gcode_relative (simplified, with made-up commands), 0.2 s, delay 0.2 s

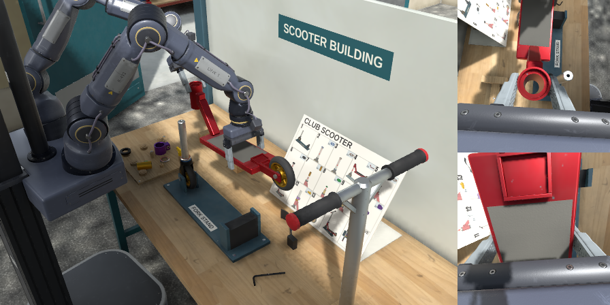R 407 -485 957, -2 -11 -99, -99 17 0, 100. L 454 -204 1094, -10 -58 -81, -99 17 0, 45. Base. Camera -387 -1318 1723, 55 63 -54, 73 -68 -5

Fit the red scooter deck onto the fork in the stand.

T1 G91 G1 X-33.7 Y-4.1 Z0.3 A0.0 B0.0 C0.0 S89.8
T2 G91 G1 X-33.3 Y-4.7 Z-0.3 A0.0 B0.0 C0.0 S35.5
